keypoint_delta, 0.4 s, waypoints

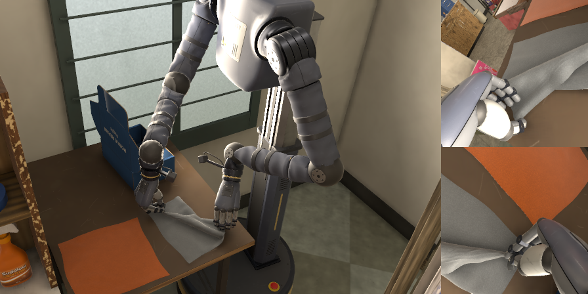R -123 1059 1029, 42 86 29, -62 51 -60, 0, tips 13 47 123, 22 48 125, 3 50 126, -13 47 122, -28 49 109. L 74 1071 1003, 3 100 -2, 22 1 98, 29, tips 14 -25 124, 21 -69 126, 4 -69 125, -13 -69 122, -27 -72 109. Base. Camera 1086, 4 61 79, 100 -7 0

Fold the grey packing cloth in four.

R500500500t506524488i497484492m502491494r500501500l500500500 L500503500498500483505500516t501491500i500510500m500509500r500511500l500509500 B500500500
